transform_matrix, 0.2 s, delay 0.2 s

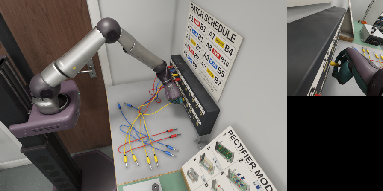R 698 6 115, 46 -3 -89, -7 -100 0, 0, tips 14 37 105, 18 58 108, 7 45 62, -10 43 56, -22 41 51. Base. Camera 345 -642 836, 15 71 -69, 98 -22 -1
matrix: 0.886 -0.065 0.459 0.698 -0.060 -0.998 -0.027 0.006 0.459 -0.004 -0.888 0.115; gripper: 0.000; thumb: 0.014 0.037 0.105; index: 0.018 0.058 0.108; middle: 0.007 0.045 0.062; ring: -0.010 0.043 0.056; little: -0.022 0.041 0.051
base: 0.000 0.000 0.000

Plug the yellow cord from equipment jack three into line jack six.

matrix: 0.882 -0.063 0.468 0.699 -0.057 -0.998 -0.027 0.005 0.469 -0.003 -0.883 0.116; thumb: 0.015 0.040 0.103; index: 0.019 0.054 0.106; ring: -0.010 0.043 0.055; little: -0.022 0.041 0.050
